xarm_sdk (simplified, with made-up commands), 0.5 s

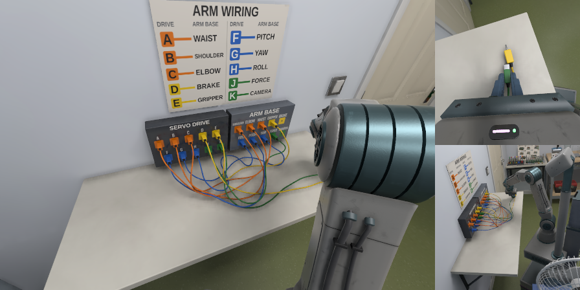R 506 -220 19, 11 -48 -87, -97 -23 0, 14. Base. Head 6 36. Camera 10 159 464, 81 9 -58, 11 -99 0
arm.set_servo_cartesian([506.0, -219.7, 18.5, 179.7, -29.9, -76.3])
arm.set_gripper_position(105)
base.move(0.0, 0.0, 0.0)
head.move(6.1, 35.6)

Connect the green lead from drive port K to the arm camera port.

arm.set_servo_cartesian([506.0, -220.7, 34.9, 179.7, -29.9, -76.3])
arm.set_gripper_position(28)
